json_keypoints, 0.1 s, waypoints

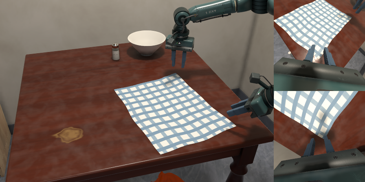R 375 -628 69, 0 2 -100, 84 -55 -1, 30. L 316 -273 72, 49 -55 -68, -75 -66 -1, 30. Camera 806 380 664, -20 -80 -56, -97 24 -1
{"right": {"points": [375.0, -630.7, 188.6, 353.9, -614.1, 68.9, 396.1, -641.7, 68.3]}, "left": {"points": [257.2, -206.6, 153.4, 297.2, -289.1, 72.1, 334.7, -256.4, 72.6]}}

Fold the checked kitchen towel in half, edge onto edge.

{"right": {"points": [377.3, -638.2, 181.6, 356.8, -622.1, 61.8, 398.9, -649.7, 61.4]}, "left": {"points": [254.5, -212.2, 144.3, 294.7, -294.8, 63.2, 332.1, -262.0, 63.5]}}
